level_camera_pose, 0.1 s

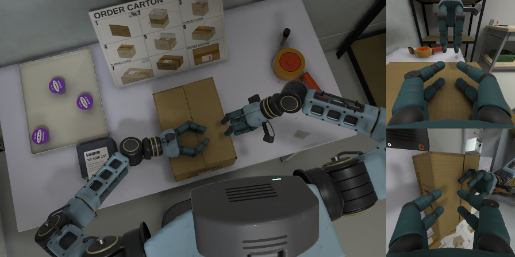R 115 1070 290, -66 73 -17, -71 -68 -20, 29, tips 19 -23 131, 19 22 131, -19 21 132, -19 -22 131. L 28 1100 267, 95 18 25, 25 0 -97, 20, tips 18 18 131, 19 -18 131, -19 -19 131, -19 19 131. Base. Camera 1250, 0 97 26, 100 0 0
R529768323434573483429432480029t500500500i500500500m500500500r500500500 L507775317595518525525500403020t500500500i500500500m500500500r500500500 B500500500

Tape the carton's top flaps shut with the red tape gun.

R546772329446583485422444472058t500486500i500515500m500515500r500485500 L507775317595517525525500403020m500504499r500497499
